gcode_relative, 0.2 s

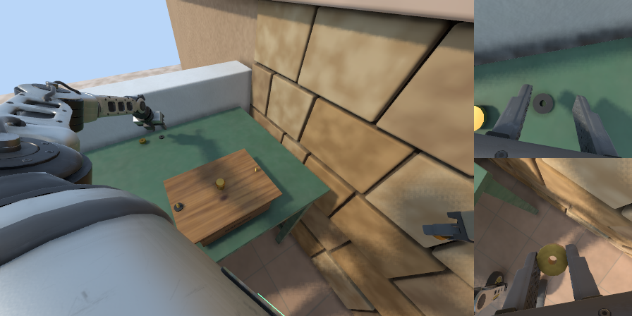R 447 -261 182, 29 11 -95, 35 -94 0, 29. L 412 727 62, 39 31 -87, 64 -77 0, 46. Base. Head 34 48. Camera 105 45 547, 55 38 -74, 57 -82 0

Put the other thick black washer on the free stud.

T1 G91 G1 X0.0 Y0.0 Z0.0 A0.0 B0.0 C0.0 S0.0
T2 G91 G1 X-2.7 Y0.6 Z-9.9
